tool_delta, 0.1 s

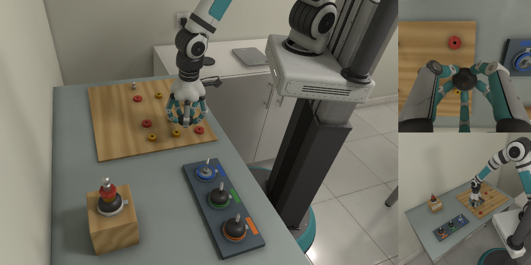R 4 565 751, 0 100 1, -56 0 -83, 46, tips 0 -31 146, 29 -10 146, 18 25 147, -19 26 146, -29 -10 146. Base. Camera 668, 5 64 77, 100 -8 0

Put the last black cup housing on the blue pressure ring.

R547530493500501500485t500510496i486504495m491488494r509488494l513504495 B500500500
